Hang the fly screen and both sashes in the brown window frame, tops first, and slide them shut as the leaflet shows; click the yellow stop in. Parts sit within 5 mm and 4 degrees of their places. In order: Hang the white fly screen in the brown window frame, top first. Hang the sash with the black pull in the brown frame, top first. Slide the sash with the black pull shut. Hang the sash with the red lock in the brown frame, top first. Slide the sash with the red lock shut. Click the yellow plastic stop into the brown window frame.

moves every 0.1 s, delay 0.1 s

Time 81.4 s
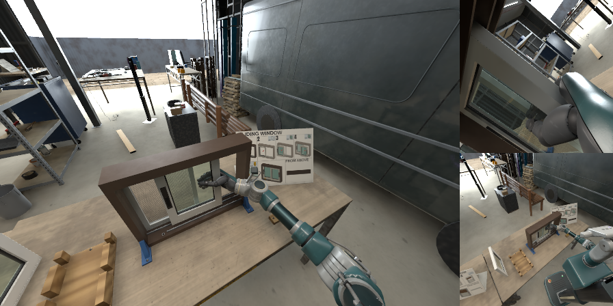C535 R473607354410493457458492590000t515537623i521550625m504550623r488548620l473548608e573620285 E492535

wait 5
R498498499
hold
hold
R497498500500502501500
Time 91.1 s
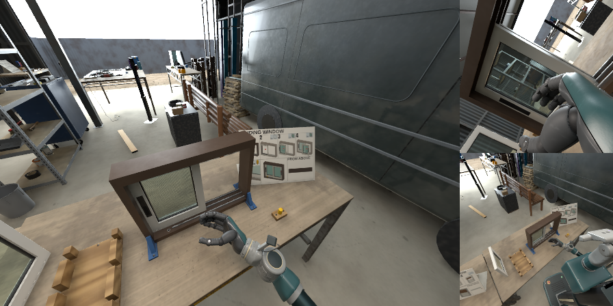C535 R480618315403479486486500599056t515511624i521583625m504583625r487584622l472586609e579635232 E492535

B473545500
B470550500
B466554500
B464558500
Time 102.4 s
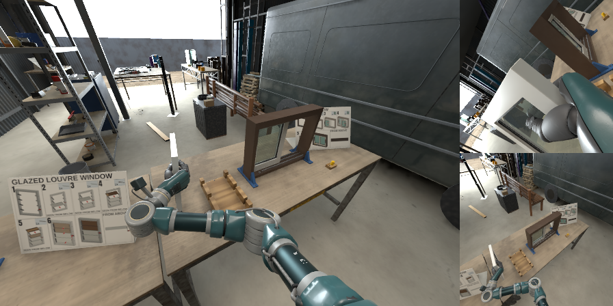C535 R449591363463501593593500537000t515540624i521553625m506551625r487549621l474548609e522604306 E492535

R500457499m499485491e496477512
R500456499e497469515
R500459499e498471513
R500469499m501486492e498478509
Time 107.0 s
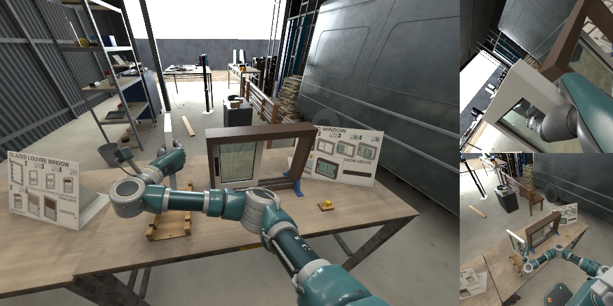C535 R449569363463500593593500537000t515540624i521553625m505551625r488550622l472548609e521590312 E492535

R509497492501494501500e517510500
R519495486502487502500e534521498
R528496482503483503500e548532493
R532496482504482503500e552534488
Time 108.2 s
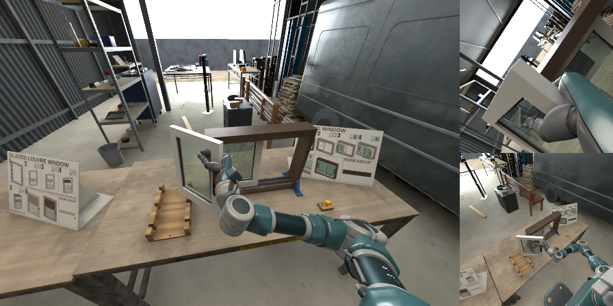C535 R480573351415491553553499585000t515540624i521553625m505551625r488550622l472548609e581602298 E492535

R547514505501481502500
R547515508501482501500
R545515510501484501500
R542513511501485501500t508540476m501483489r500498499
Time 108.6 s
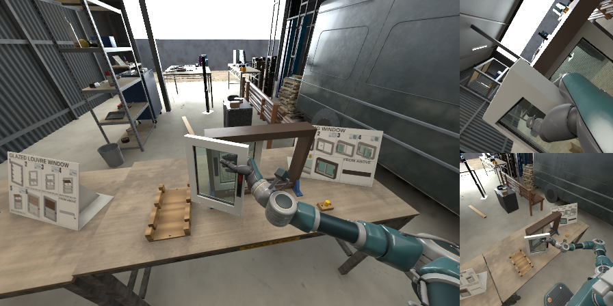C535 R499580353405490529530498596000t515540624i521553625m505551625r488550622l472548609e606591280 E492535

R535510510501487501500
R526508509500490501500
R521506508500493501500m502485491e484548477
R521504508500494501500e476551480
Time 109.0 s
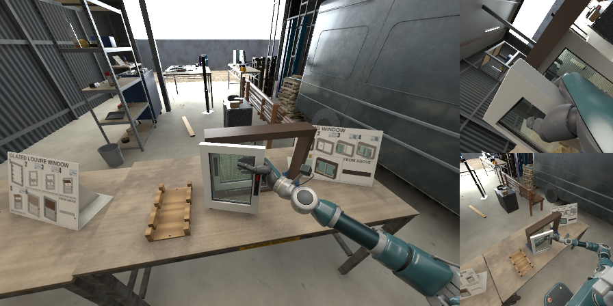C535 R511585356401490512513497599000t515540624i521553625m503551624r488549621l472548609e611596266 E492535

R527505510500493501500e471549484
R536507514500491501500e470540493
R543508517501489501500
R546509519501487502500
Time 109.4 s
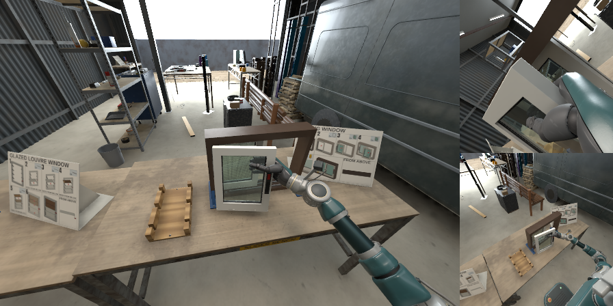C535 R526590362400491499500498600000t515540624i521553625m504551624r487550621l472548609e599616261 E492535

R545507520500487502500
R543506521500488501500
R534504522499491501500
R518503525498495501500
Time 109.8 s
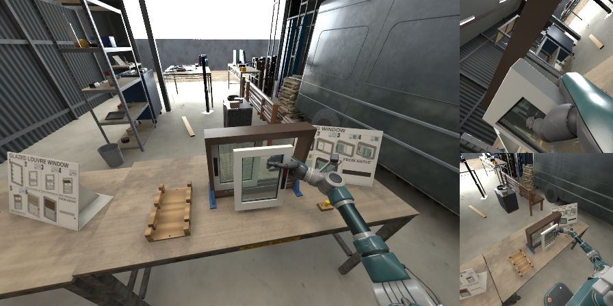C535 R542594368402490485485498599000t515540624i521553625m504551624r487550621l472548609e595616268 E492535

R504501527498498500500
R496499526
R495498523499500500500
R495497520
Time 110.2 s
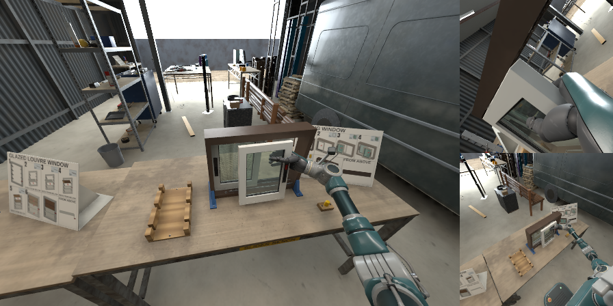C535 R544596379402490481481500598000t515540624i521553625m504551624r487550621l472548609e590612281 E492535

R496497515
hold
hold
hold
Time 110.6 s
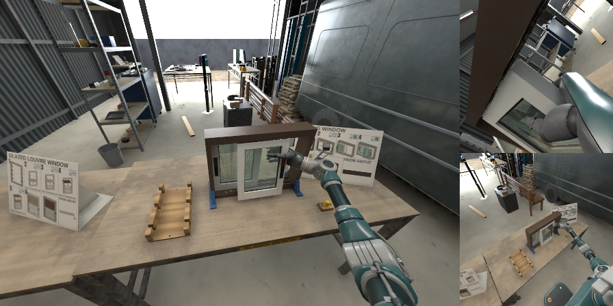C535 R543596384402490481481501598000t515540624i521553625m504551625r487550621l472548609e586609287 E492535

R500497498499501501500
hold
R499497499499500501500
hold
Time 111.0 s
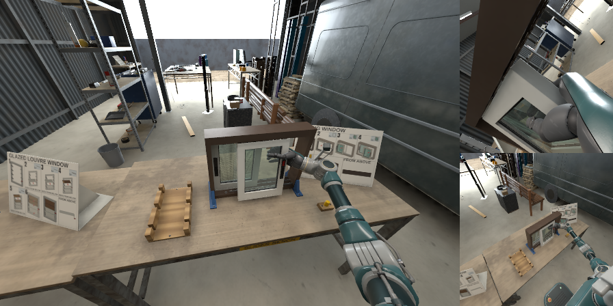C535 R543596384402490482482501598000t515540624i521553625m504551624r487550621l472548609e587609287 E492535

Rt507540477m502484490
hold
hold
R498497498
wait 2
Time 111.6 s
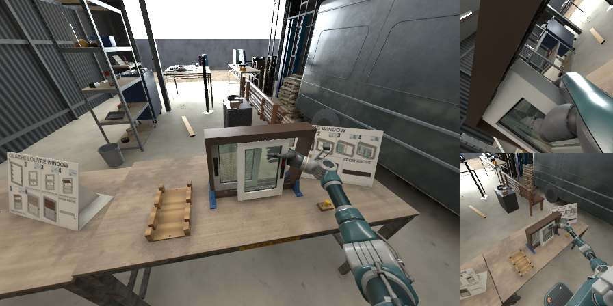C535 R543596384402490482481502598000t515540624i521553625m504551624r487550621l472548609e587609287 E492535

hold
R497496499499500502500
R496495499
R496493499500500502500
R497492499502501501500
R498491500
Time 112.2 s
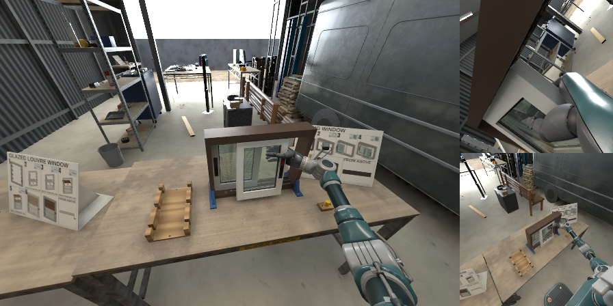C535 R542595385402489482481502598000t515540624i521553625m504551624r487550621l472548609e586609287 E492535

R499491500502500501500
R499491500502500502500
R498491500503500502500
R498491501505500502500
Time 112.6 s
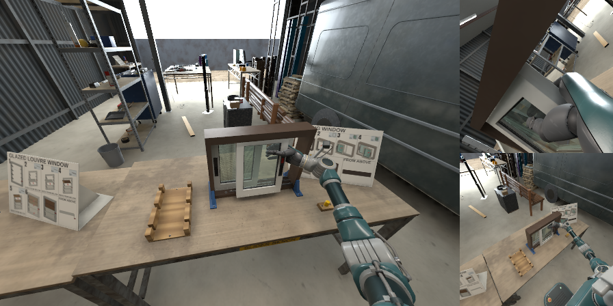C535 R542592385402488482482498598000t515540624i521553625m504551624r487550621l472548609e586609288 E492535

R498491502506500502500
R498493503507500502500
R498496502508500502500
R499497501
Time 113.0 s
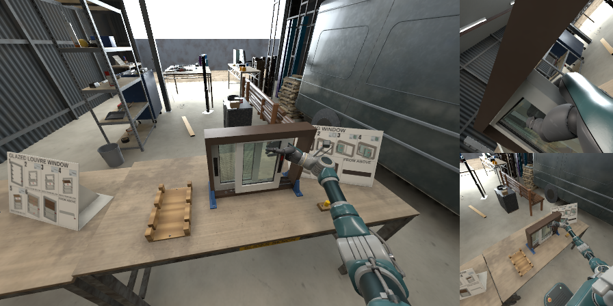C535 R542590387403489481482489598000t515540624i521553625m504551624r488550621l472548609e582608291 E492535

hold
R499497498r500499500
R499498497500500501500
R499498498
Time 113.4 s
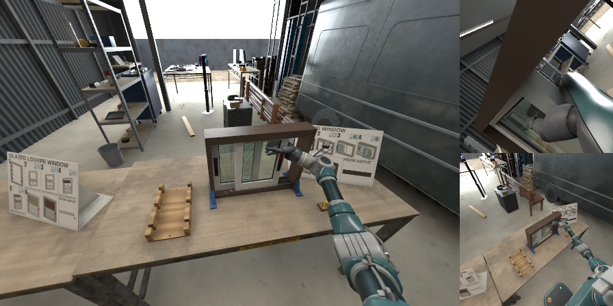C535 R542590387403489480482485597000t515540624i521553625m504551624r487550621l472548609e582608292 E492535

hold
R498498498
R499500497e502498501
R499502497
